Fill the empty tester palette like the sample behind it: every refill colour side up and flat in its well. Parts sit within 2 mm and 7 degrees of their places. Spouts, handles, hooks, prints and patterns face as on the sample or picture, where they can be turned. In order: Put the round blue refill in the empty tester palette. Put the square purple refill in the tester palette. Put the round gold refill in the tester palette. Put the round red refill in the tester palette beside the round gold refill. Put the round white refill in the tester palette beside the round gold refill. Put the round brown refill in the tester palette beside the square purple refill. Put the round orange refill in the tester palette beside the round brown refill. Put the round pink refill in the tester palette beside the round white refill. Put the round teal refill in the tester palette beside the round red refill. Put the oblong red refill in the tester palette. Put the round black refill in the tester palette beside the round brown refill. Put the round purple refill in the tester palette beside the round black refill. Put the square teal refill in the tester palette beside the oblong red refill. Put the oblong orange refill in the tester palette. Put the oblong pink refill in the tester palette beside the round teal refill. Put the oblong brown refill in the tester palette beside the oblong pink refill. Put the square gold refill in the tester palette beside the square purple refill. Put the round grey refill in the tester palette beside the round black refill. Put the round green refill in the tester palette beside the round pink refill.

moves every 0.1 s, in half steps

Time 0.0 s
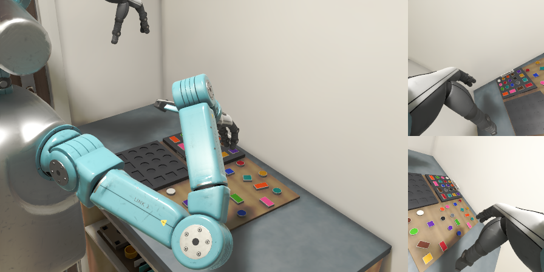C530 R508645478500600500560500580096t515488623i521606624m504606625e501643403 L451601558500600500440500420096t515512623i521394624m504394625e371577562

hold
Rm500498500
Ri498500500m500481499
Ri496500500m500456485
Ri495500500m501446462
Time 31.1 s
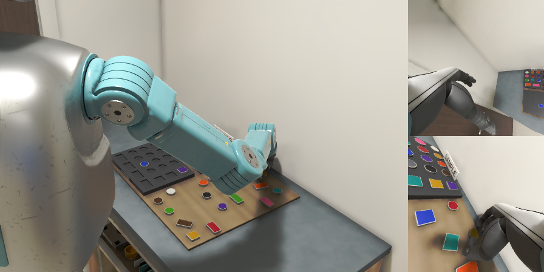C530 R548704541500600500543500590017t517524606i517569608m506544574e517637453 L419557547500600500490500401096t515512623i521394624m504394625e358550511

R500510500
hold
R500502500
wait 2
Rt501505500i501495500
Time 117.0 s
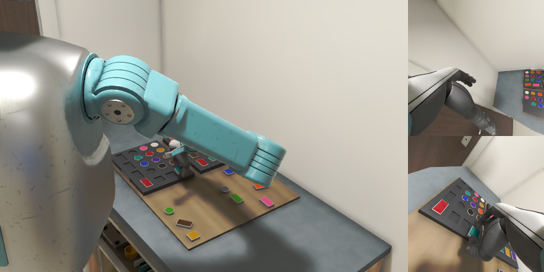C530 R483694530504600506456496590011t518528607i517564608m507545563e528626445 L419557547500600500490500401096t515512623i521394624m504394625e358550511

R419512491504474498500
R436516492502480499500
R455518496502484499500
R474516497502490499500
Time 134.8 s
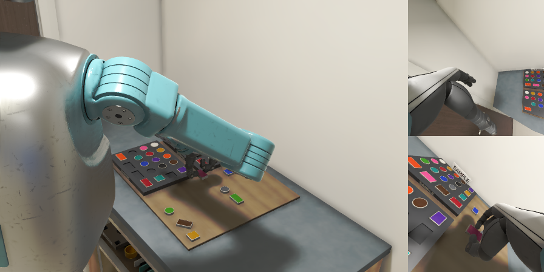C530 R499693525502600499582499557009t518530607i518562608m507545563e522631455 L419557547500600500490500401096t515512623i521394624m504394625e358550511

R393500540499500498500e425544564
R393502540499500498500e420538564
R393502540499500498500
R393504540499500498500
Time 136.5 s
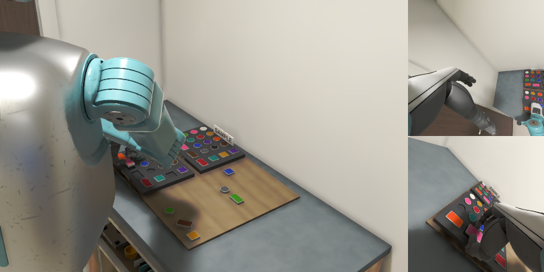C530 R446698545505600498582497557009t518530607i518562608m507545563e476641482 L419557547500600500490500401096t515512623i521394624m504394625e358550511

R504510498
R502510499
R500506500
R498504501
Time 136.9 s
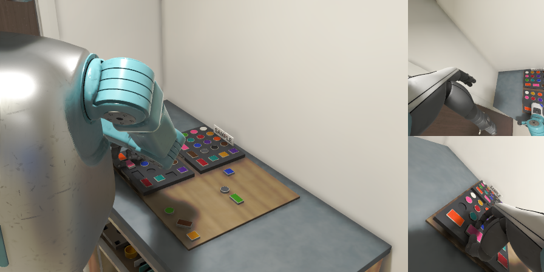C530 R447700545505600498582497557009t518530607i518562608m507545563e476642481 L419557547500600500490500401096t515512623i521394624m504394625e358550511

R498502501
R497504499
R498506501
hold
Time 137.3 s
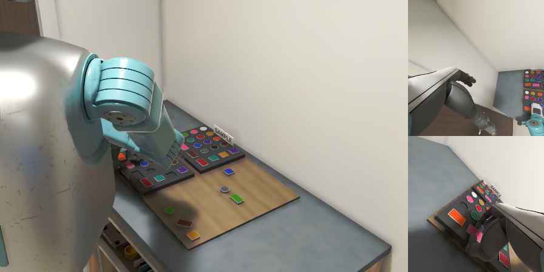C530 R446701545505600498582497557009t518530607i518562608m507545563e476642481 L419557547500600500490500401096t515512623i521394624m504394625e358550511

R500502500
hold
R500502500
hold
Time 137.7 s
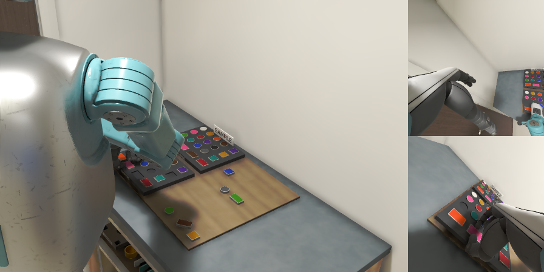C530 R446701545505600498582497557009t518530607i518562608m507545563e476642481 L419557547500600500490500401096t515512623i521394624m504394625e358550511

hold
R500500500503500501500t500504498i500495498
R500500500504500503500t500501499i500498499
R502500499504500504500t500499500i500501500
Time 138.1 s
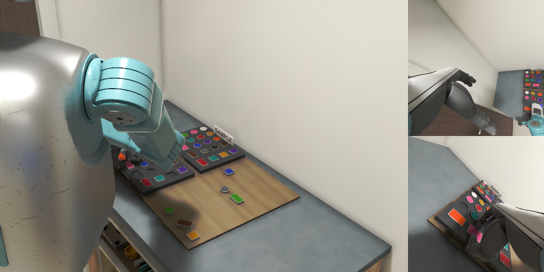C530 R446701545503600500582497557009t518530607i518563609m507545563e476642481 L419557547500600500490500401096t515512623i521394624m504394625e358550511

R502498499504500503500t500498500
R503488496503500501500t500497500i500502500
R508478489t500497500i500504500m500500501
R521472471500498500500i499505500m500499505
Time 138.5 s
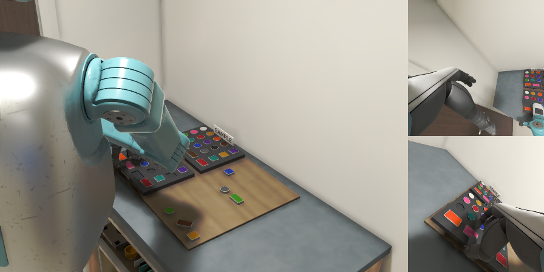C530 R447698543502600501582497557014t518527607i518566608m507545564e479643480 L419557547500600500490500401096t515512623i521394624m504394625e358550511

R536472451500496500500t499499500m500500506
R552476429500492500500m500500506e585502455
R563480415500486500500i500500499m500500506
R567486406498480501500
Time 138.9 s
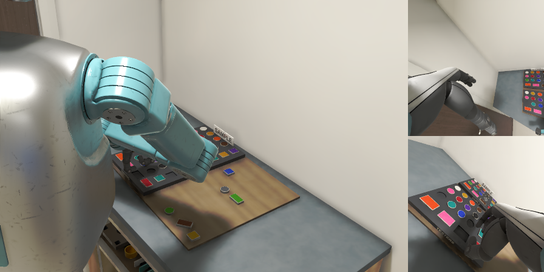C530 R458693528502600502577497563015t517526607i517568608m507544572e495643471 L419557547500600500490500401096t515512623i521394624m504394625e358550511

R568492403498476501500
R569498405498470501500
R571502404498464501500m499500501e608442417
R571506404498462501500e604424417
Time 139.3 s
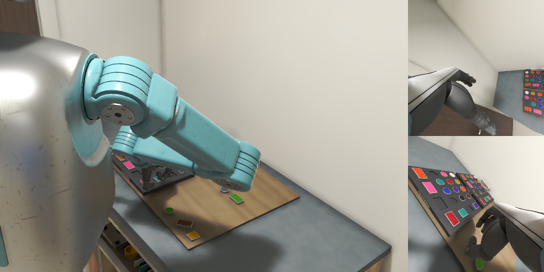C530 R473693508501600502561498579015t517526607i517568608m506544574e518636453 L419557547500600500490500401096t515512623i521394624m504394625e358550511

R569510405496462502500
R564512410496466502500
R559516417498470501500
R548520431498474501500
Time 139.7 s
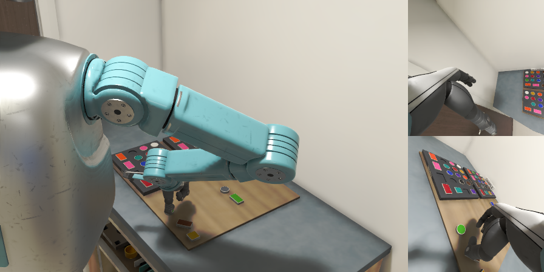C530 R486696490500600501540499592015t517526607i517568608m506544574e534618437 L419557546500600500490500401096t515512623i521394624m504394625e358550511

R538522447498480501500
R524522468500488500500
R514518484500492500500
R505512493
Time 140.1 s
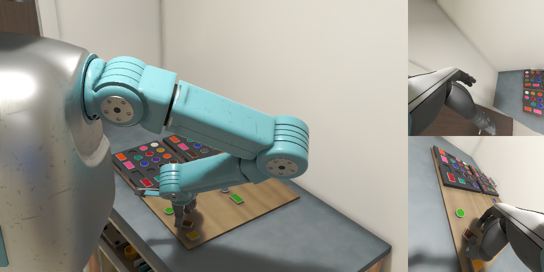C530 R490700483500600500532500595015t517526607i517568608m506544574e537611432 L419557547500600500490500401096t515512623i521394624m504394625e358550511

hold
hold
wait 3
R501506502
R501514502500498500500
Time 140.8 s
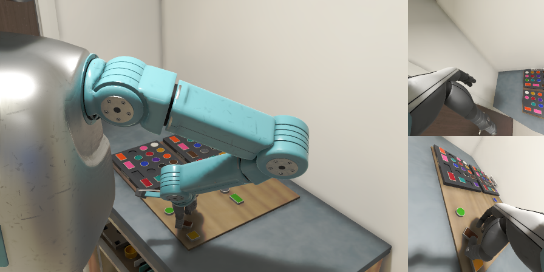C530 R490700483500600500532500595015t517526607i517568608m506544574e537611432 L419557547500600500490500401096t515512623i521394624m504394625e358550511

R500518500
R500518500500498500500
R500514500
R500510500
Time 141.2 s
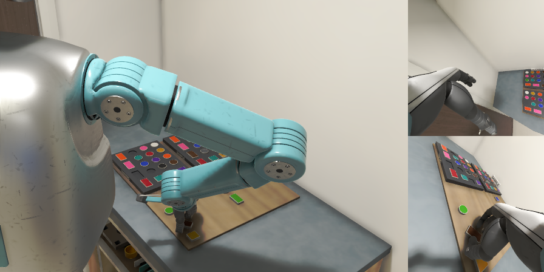C530 R490704484500600500530500595015t517526607i517568608m506544574e536613432 L419557547500600500490500401096t515512623i521394624m504394625e358550511

R500504500
hold
hold
Rt501505500i501495500
hold
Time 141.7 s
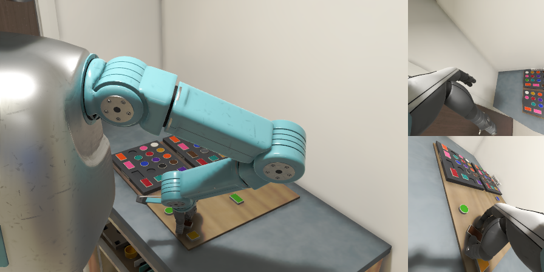C530 R490704484500600500530500595011t517528607i518566608m506544574e536613432 L419557547500600500490500401096t515512623i521394624m504394625e358550511

Ri500495500
Ri500495500
Rt500497500i500499500
Rt500500498i501498498m500500499
Rt500502498i501498498m501500497
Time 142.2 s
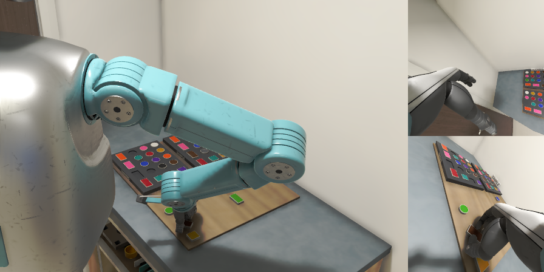C530 R490704484500600500530500595009t518529607i518563608m506544574e536613432 L419557547500600500490500401096t515512623i521394624m504394625e358550511

Rt500504498i500496498
R498494501m500500497
R496484504i501495499m500500497
R488474517t500504498i501494498m500500497
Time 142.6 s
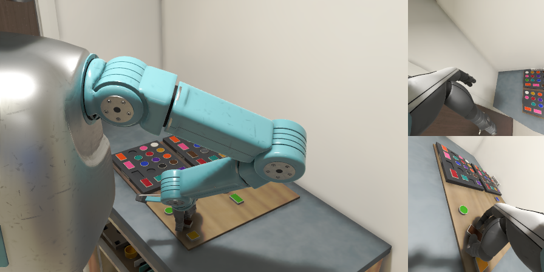C530 R490703484500600500530500595008t518530606i518563608m506544570e536613432 L419557547500600500490500401096t515512623i521394624m504394625e358550511

R475466535499502498500t500505498i501493497m500500497
R459464556499508498500
R445466577499516498500i501493497m500500497e468558556
R437474588501526497500e448578575
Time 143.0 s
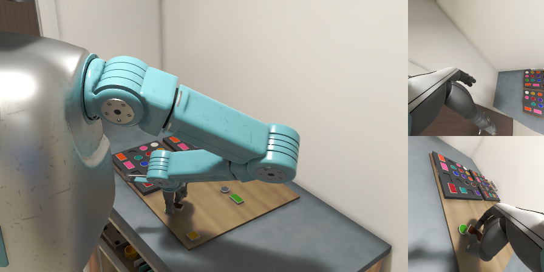C530 R482696495500600500536500593008t518530607i518563608m506544566e533619439 L419557546500600500490500401096t515512623i521394624m504394625e358550511

R431482595501534497500m500500497
R429492596501538497500
R429496596500538496500
R432500592500538496500m500501499
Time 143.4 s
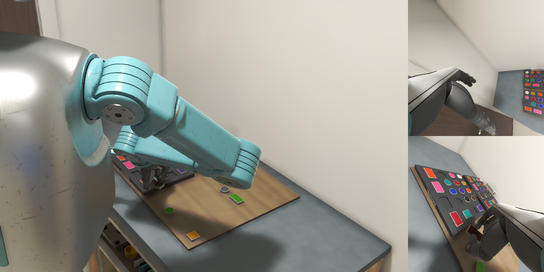C530 R468694514503600499559499581008t518530607i518562608m506544564e515637457 L419557547500600500490500401096t515512623i521394624m504394625e358550511

R436506586501538497500e389542582
R444512575501536497500e397526572
R454516561501532497500
R468516543501524497500
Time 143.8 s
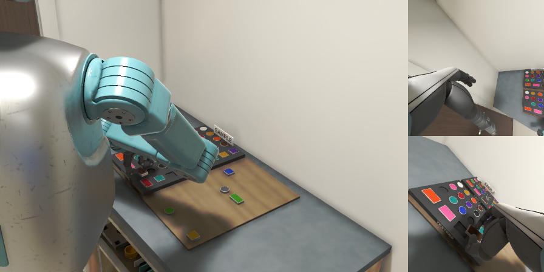C530 R457695529504600498576498565009t518530607i518562608m506545563e493644471 L419557547500600500490500401096t515512623i521394624m504394625e358550511

R481516525501516497500
R492514511502508499500
R497508504
hold
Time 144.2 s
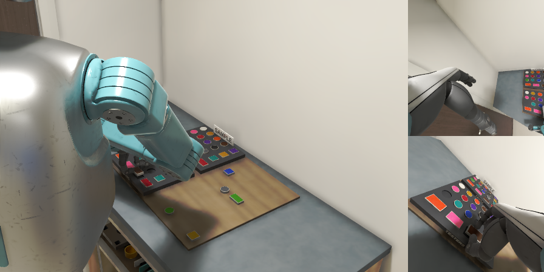C530 R454698534505600498582497557009t518530607i518562608m506545563e487644474 L419557547500600500490500401096t515512623i521394624m504394625e358550511

R500500500500500500500
hold
R500500500
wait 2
R500504500500498500500
R503508501502496499500
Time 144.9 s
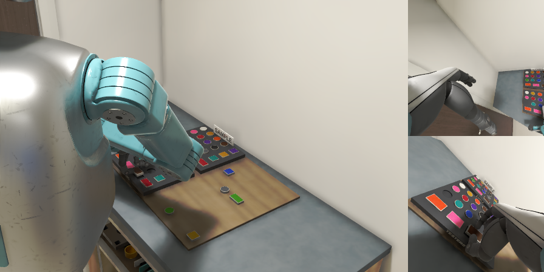C530 R454699534505600498582497558009t518530607i518562608m506545563e487644474 L419557547500600500490500401096t515512623i521394624m504394625e358550511

R503510501
hold
R498504501
R496504500
